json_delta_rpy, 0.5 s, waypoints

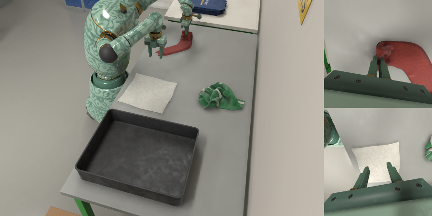R 457 -261 202, 0 0 -100, 100 0 0, 49. L 530 276 58, 2 15 -99, -10 -98 -15, 7. Base. Camera 816 -1436 1063, -18 67 -72, 96 27 1

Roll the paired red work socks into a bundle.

{"right": {"position": {"x": 0.6, "y": 0.1, "z": -0.6}}, "left": {"position": {"x": -7.8, "y": -48.7, "z": -11.3}, "rotation": {"roll": 26.9, "pitch": -2.7, "yaw": -10.4}}}
